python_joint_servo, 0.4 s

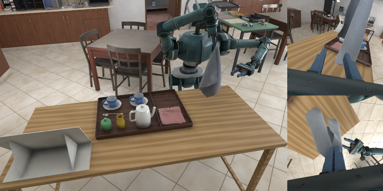R joints 135 21 -93 73 -39 99 -2, 402 -31 453, -5 32 -95, -90 41 18, 2. L joints 101 85 -114 129 4 22 -105, 403 156 227, 41 -91 -10, -91 -41 0, 40. Torso joints 354. Base. Camera 1495 -584 863, -83 8 -56, 12 99 -4
right.servo_j([2.364, 0.363, -1.631, 1.272, -0.689, 1.720, -0.031])
right.gripper.move(0.002)
left.servo_j([1.759, 1.490, -1.997, 2.253, 0.070, 0.383, -1.836])
left.gripper.move(0.040)
torso.move(0.354)
base.move(0.000, 0.000, 0.000)

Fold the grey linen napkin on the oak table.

right.servo_j([2.364, 0.354, -1.634, 1.261, -0.668, 1.733, -0.105])
right.gripper.move(0.003)
left.servo_j([1.756, 1.489, -1.991, 2.246, 0.085, 0.401, -1.845])
